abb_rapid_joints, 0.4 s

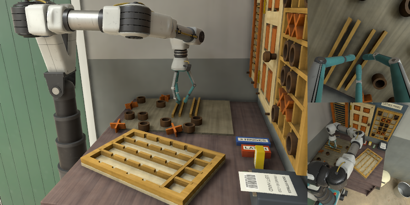R joints 89 11 -103 74 -88 77 66, 536 79 57, 0 0 -100, -100 5 0, 22, tips 0 -17 199, 15 9 200, -15 9 199. Torso joints 438. Base. Camera 599 -1120 458, -15 93 -32, 99 14 -4
MoveAbsJ [89.0,10.8,-103.1,73.9,-87.9,76.8,66.0], vmax, fine, tool0;
g_MoveTo 22.1;
Set_thumb [0.0,-17.1,199.0];
Set_index [15.3,9.1,199.7];
Set_middle [-15.0,8.8,199.3];
Set_torso [437.5];
Set_base [0.0,0.0,0.0];

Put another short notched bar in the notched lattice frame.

MoveAbsJ [87.2,10.3,-104.0,73.1,-89.1,75.3,66.1], vmax, fine, tool0;
g_MoveTo 22.3;
Set_thumb [0.0,-17.0,199.1];
Set_index [15.1,8.9,199.6];
Set_middle [-15.0,8.6,199.4];
Set_base [0.1,0.2,0.0];
